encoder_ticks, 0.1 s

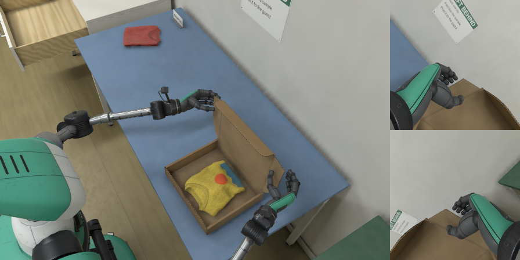R joints 67 43 -48 76 67 -11 86, 764 -197 263, 51 86 0, 86 -51 -1, 44, tips 15 18 124, 21 76 125, 4 76 125, -12 77 122, -28 79 109. L joints 60 44 -43 91 13 -23 137, 737 176 266, 62 -78 0, -78 -62 2, 43, tips 15 -18 124, 21 -76 126, 4 -76 125, -12 -77 121, -27 -79 109. Torso joints 199. Base. Camera 245 -504 1194, 31 52 -80, 87 -50 1
2811,2542,1505,2918,2813,1924,3025,44,15,18,124,21,76,125,4,76,125,-12,77,122,-28,79,109,2726,2546,1562,3085,2192,1791,3609,43,15,-18,124,21,-76,126,4,-76,125,-12,-77,121,-27,-79,109,199,0,0,2048

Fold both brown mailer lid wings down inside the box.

2805,2510,1527,2904,2760,1910,3049,44,15,18,124,21,75,125,4,76,125,-12,78,122,-28,78,109,2746,2525,1542,3067,2166,1783,3628,44,15,-17,124,21,-76,126,4,-76,125,-12,-77,121,-27,-79,109,199,0,0,2048
